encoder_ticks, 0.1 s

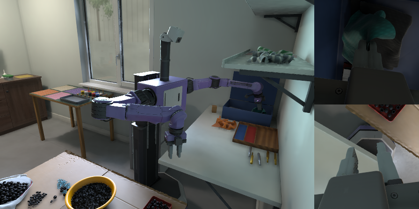R joints 144 80 36 131 -52 -102 111, 380 -306 111, 0 0 -100, -54 -84 0, 33. L joints 100 78 75 55 -77 -81 11, 489 756 102, 18 34 -92, 16 -94 -31, 3. Torso joints 691. Base. Camera 842 -967 651, -62 71 -33, 75 67 2
3691,2960,2458,3539,1452,889,3312,33,3183,2940,2897,2677,1176,1122,2169,3,691,0,0,2048

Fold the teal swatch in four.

3691,2960,2458,3539,1452,889,3312,33,3183,2938,2898,2673,1180,1121,2167,5,691,0,0,2048
